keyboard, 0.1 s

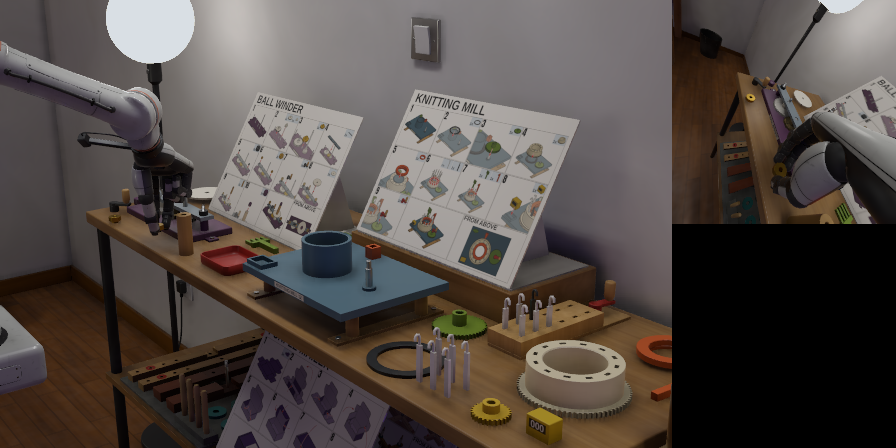R -389 589 1936, 1 100 0, 13 0 99, 18, tips 21 46 176, 34 86 178, 9 85 178, -15 61 80, -31 59 72. Base. Camera 638, -1 30 96, 100 2 0

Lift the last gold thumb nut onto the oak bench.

> a2 f6 q2 x15
